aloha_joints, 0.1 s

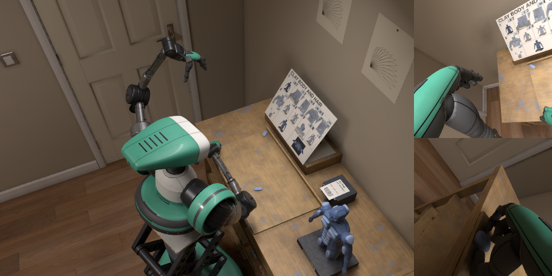R joints 47 -4 -73 81 14 -61 1, 437 219 6, 34 -12 -93, 35 94 1, 21, tips 17 21 106, 17 72 107, 6 44 74, -10 40 66, -22 40 59. L joints 116 60 -49 99 84 -115 34, 430 306 535, 0 0 -100, -100 0 0, 96, tips 15 12 123, 21 -106 124, 4 -106 125, -13 -107 122, -28 -104 102. Torso joints 236. Base. Camera -402 -818 1633, 41 54 -74, 73 -67 -9
[2.017, 1.055, -0.857, 1.733, 1.467, -2.009, 0.597, 1.00, 0.015, 0.012, 0.123, 0.021, -0.106, 0.124, 0.004, -0.106, 0.125, -0.013, -0.107, 0.122, -0.028, -0.104, 0.102, 0.819, -0.077, -1.266, 1.418, 0.243, -1.062, 0.020, 0.22, 0.017, 0.021, 0.106, 0.017, 0.072, 0.107, 0.006, 0.044, 0.074, -0.010, 0.040, 0.066, -0.022, 0.040, 0.059, 0.236, 0.000, 0.000, 0.000]

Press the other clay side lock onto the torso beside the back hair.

[2.016, 1.055, -0.858, 1.731, 1.466, -2.008, 0.595, 1.00, 0.015, 0.012, 0.123, 0.021, -0.106, 0.124, 0.004, -0.106, 0.125, -0.013, -0.107, 0.122, -0.028, -0.104, 0.102, 0.822, -0.075, -1.271, 1.412, 0.247, -1.058, 0.022, 0.21, 0.017, 0.024, 0.106, 0.017, 0.070, 0.108, 0.006, 0.044, 0.074, -0.010, 0.040, 0.065, -0.022, 0.040, 0.059, 0.236, 0.000, 0.000, 0.000]
